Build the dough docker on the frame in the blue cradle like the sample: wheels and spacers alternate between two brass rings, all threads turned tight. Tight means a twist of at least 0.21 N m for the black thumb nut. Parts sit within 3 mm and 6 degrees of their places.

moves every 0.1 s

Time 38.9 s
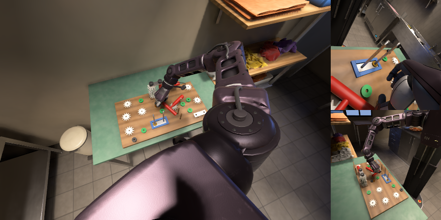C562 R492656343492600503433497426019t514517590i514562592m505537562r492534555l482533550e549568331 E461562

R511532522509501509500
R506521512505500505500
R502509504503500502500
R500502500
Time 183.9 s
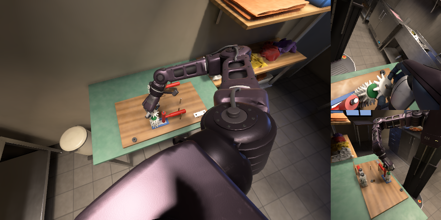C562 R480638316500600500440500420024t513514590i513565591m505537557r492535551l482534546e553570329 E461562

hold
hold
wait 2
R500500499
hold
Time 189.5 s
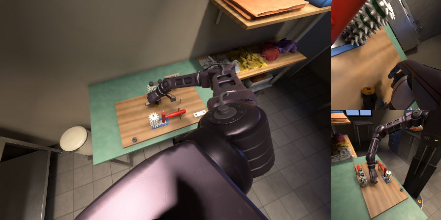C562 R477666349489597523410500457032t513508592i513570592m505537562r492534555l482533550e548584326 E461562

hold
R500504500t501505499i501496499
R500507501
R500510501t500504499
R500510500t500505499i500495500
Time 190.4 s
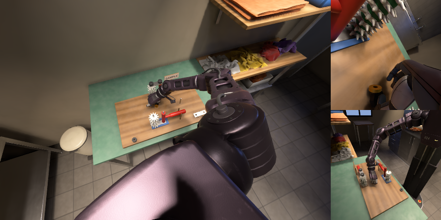C562 R477671349489597523410500457019t513517590i514561591m505537562r492534555l482533550e546588324 E461562

R499499495t500498500i500499500m500500499r500500499l500500499
R499499494t500499500m500500501r501500500l500499500e501496502
R498499493i500499500m500500499r500500499l500500499
R498499492m500500501r500500501l500500501
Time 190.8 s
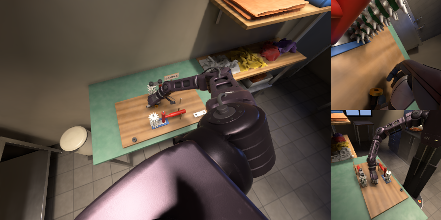C562 R476671348489597523410500457020t513516590i514560591m505537562r492534555l482532549e547587325 E461562

R498499493t500501500m500500499r500500499l500501500
R499500493t501502500i500501500m500500501r500500501l500500501
R498500493
R498499493t500501500
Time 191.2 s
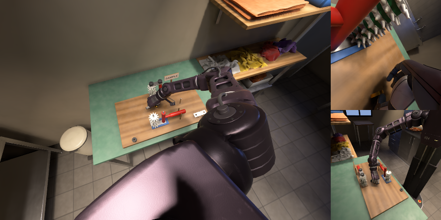C562 R476671345489597523410500457019t514517590i514561591m505537563r492534555l482533550e547587325 E461562

R498498495
R500498496
R500496497
R500493498499501500500
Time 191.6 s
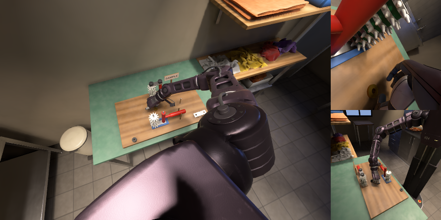C562 R476670344489597523410500457018t514518590i514561591m505537563r492534556l482533550e547586325 E461562

R501491499494505498500
R503491499488510495500
R506494499479515492500
R508498499474519492500
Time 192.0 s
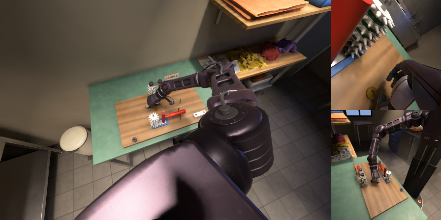C562 R477668343495599513406500465018t514518590i514561591m505537563r492534556l482533550e547584326 E461562

R508502499476518494500
R506504499482513496500
R503503499490507498500
hold
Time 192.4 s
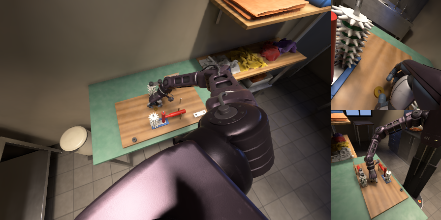C562 R480669342502599483401500486018t514518590i514561591m505537563r492534556l482533550e545586326 E461562

hold
R500500499
hold
R500501499502495500500
R499503498505487501500
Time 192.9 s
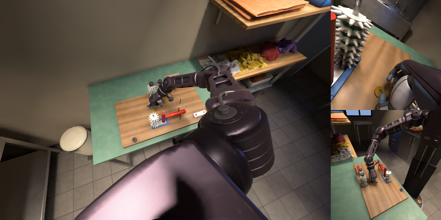C562 R480669342502599484401500485018t514518590i514561591m505537563r492534556l482533550e545586326 E461562

R499505498508479502500e490503502
R499507498510475503500
R499508498509478503500
R499509499505488501500
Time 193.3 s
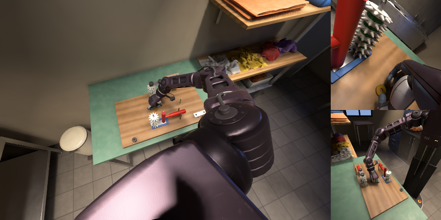C562 R480671342502600496410500457018t514518590i514561591m505537563r492534556l482533550e541588326 E461562

R500509499
R500507499
R500504499500500500500
R498501498
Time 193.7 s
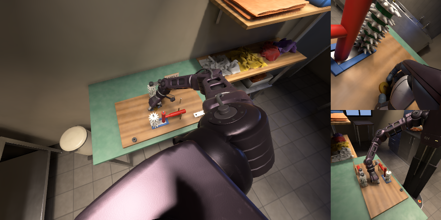C562 R480674342502600497411500454018t514518590i514561591m505537563r492534556l482533550e539590325 E461562

R496500497
R494500496
R491500495
R490499494
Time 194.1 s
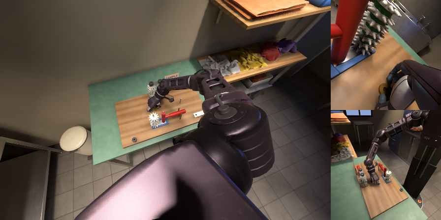C562 R478675342502600497411500454018t514518590i514561591m505537563r492534556l482533550e538590325 E461562

R489499493
R489500493
R489500493
R489500494
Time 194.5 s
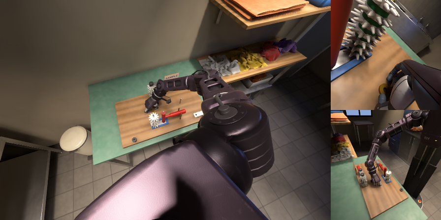C562 R474675339502600497411500454018t514518590i514561591m505537563r492534556l482533550e536591325 E461562

R491499495
R493499496
R495499496
hold
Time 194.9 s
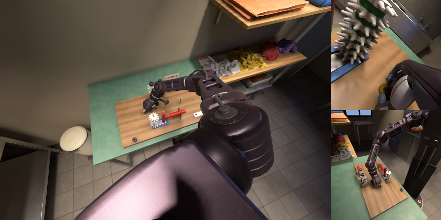C562 R471675338502600497411500454018t514518590i514561591m505537563r492534556l482533550e535591325 E461562

R499498499
R501496500
R502493501499504499500
R501489501496512498500
